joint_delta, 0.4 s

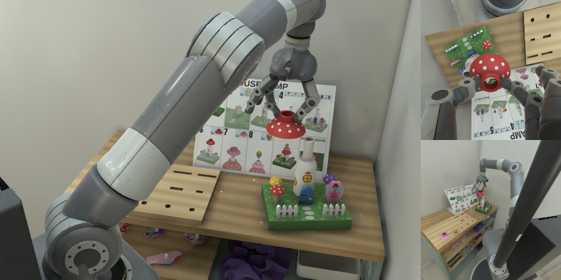R joints 22 40 50 69 -58 101 -118, 686 77 291, -2 4 -100, -34 94 5, 35, tips 0 -31 175, 30 94 176, 0 28 178, -30 96 176. Torso joints 771. Camera -173 -591 828, 57 65 -50, 75 -66 0

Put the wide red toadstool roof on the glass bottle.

R506546479424464531435485t500519494i500500500m500472490r500499500
